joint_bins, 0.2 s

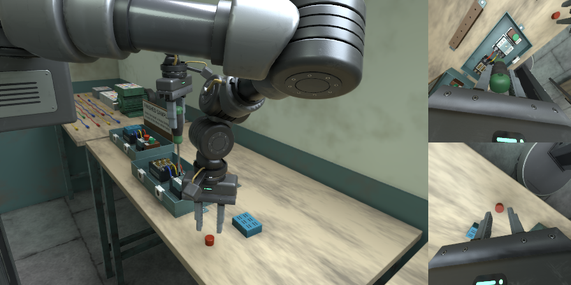R joints 86 44 -122 130 -64 -23 122, 349 -291 870, 0 0 -100, -76 65 0, 34. L joints 106 -9 -102 107 -72 10 152, 388 -52 1039, 2 0 -100, -81 -59 -1, 34. Torso joints 805. Camera 73 -736 1272, 50 78 -36, 85 -53 2

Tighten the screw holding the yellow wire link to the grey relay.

128 128 128 128 128 128 128 78 128 128 128 128 128 128 128 1 128
